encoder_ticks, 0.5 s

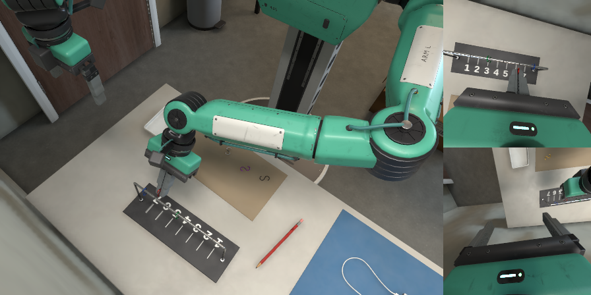R joints 99 41 -89 88 -83 97 -133, 649 -244 306, 0 0 -100, 0 100 0, 110. L joints 83 12 -99 87 -126 73 83, 671 -37 109, 49 -1 -87, -2 -100 0, 1. Torso joints 639. Camera 873 218 798, -46 -26 -85, -56 83 5
3175,2517,1034,3049,1098,3151,537,110,2990,2183,918,3040,610,2883,2987,1,639

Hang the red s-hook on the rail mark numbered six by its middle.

3175,2517,1034,3049,1098,3151,537,110,2980,2176,920,3003,611,2861,2966,16,639
